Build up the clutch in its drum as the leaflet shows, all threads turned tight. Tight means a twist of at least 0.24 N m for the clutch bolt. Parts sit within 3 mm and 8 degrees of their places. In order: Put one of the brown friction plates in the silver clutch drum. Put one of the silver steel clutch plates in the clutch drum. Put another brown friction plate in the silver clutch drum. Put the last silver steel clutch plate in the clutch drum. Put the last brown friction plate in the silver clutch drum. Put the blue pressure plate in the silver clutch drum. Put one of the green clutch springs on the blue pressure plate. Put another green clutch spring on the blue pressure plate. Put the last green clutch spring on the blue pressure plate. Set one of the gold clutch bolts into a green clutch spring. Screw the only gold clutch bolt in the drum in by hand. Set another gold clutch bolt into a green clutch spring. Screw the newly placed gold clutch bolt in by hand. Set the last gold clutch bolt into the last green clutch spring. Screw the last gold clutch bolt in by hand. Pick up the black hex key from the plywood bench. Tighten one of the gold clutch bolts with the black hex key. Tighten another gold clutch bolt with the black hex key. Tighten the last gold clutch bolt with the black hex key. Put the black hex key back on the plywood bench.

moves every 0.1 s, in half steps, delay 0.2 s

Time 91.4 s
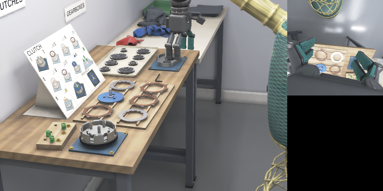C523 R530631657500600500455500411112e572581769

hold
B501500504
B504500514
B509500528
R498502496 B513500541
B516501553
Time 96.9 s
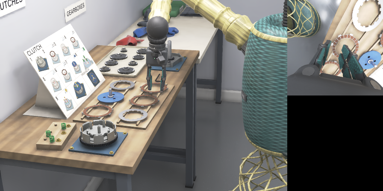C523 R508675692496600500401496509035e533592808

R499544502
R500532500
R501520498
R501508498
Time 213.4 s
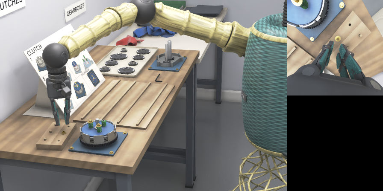C523 R423679633500600500403500476020e495606728

R503524492
R501522496
R500516497
R500508500
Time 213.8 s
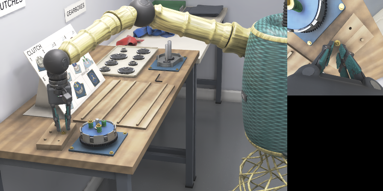C523 R424684630500600500403500476020e495608726

hold
R502500501500500500480
hold
hold
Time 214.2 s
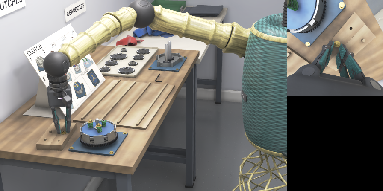C523 R424686630500600500403500476020e494609726

hold
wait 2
R501490498
R501478498
R500468500
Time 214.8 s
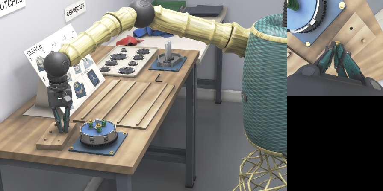C523 R424686630500600500403500476008e494609727

R501464498
R508464499
R522462497e511470506
R546448494e518454513
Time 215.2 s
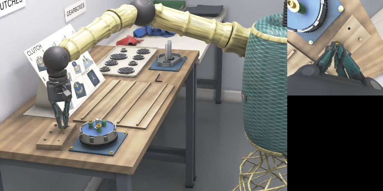C523 R424680630500600500403500476008e495607726

R570430489
R591432488
R603448484
R603476484
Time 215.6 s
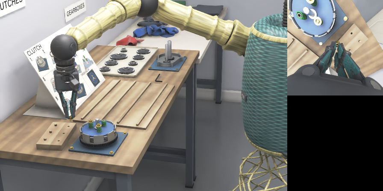C523 R433669629499600500403499476008e499597730

R592500486
R567514490
R539516494
R517512497
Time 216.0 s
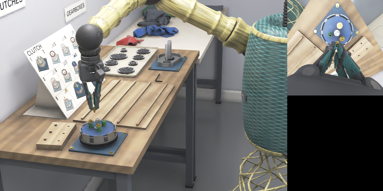C523 R455662626499600500403499476008e504588735

hold
hold
hold
R501506498
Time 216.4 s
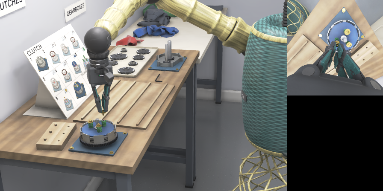C523 R460665626500600500403500476008e504587736

R501512498
R501520498
R500524500
R500520500
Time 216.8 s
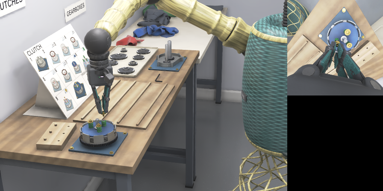C523 R460666626500600500403500476008e504588736

R500514500
R501510498
R501506498
hold
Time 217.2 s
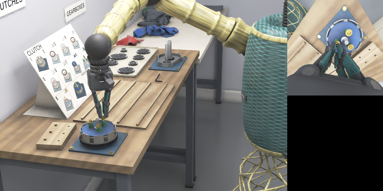C523 R460670626500600500403500476008e503590736

hold
R510500500500544500500
R517500500498588499500
R520500497498602499500e527450480
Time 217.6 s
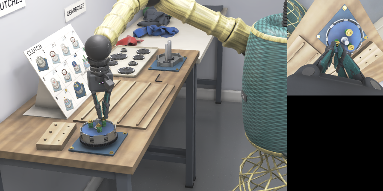C523 R460671626500600500403500476008e503590736

R519500491500604497500
R518500489501606498500
R516500485500608500500
R513500482498610499500
